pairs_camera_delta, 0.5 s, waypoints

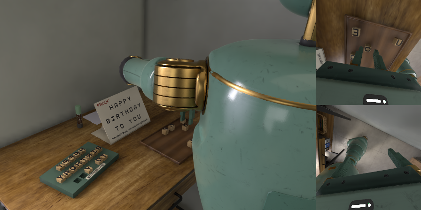R 609 -34 819, -3 89 46, 100 6 -6, 110. L 122 63 1174, -3 89 46, 76 32 -57, 31. Base. Camera 643, 3 -89 -46

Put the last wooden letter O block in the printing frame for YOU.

R: position x=+0 y=+0 z=+0 | L: position x=-3 y=+20 z=+11 rotation rx=+0.0 ry=-0.1 rz=-0.1 | base forward=+0 left=+0 turn_left=+0.0
